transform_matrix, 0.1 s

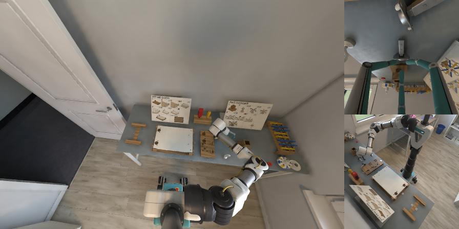R 526 -536 926, -8 -60 -80, 82 -50 29, 30, tips 0 -21 199, 18 11 200, -19 11 199. Base. Camera 50 -6 1984, 57 4 -82, 6 -100 -1
matrix: 0.573 0.816 -0.075 0.526 0.630 -0.497 -0.597 -0.536 -0.525 0.295 -0.799 0.926; gripper: 0.030; thumb: 0.000 -0.021 0.199; index: 0.018 0.011 0.200; middle: -0.019 0.011 0.199
base: 0.000 0.000 0.000

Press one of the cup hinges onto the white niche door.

matrix: 0.576 0.814 -0.074 0.526 0.628 -0.498 -0.598 -0.537 -0.524 0.298 -0.798 0.919; thumb: 0.000 -0.021 0.200; index: 0.019 0.011 0.200; middle: -0.019 0.011 0.200
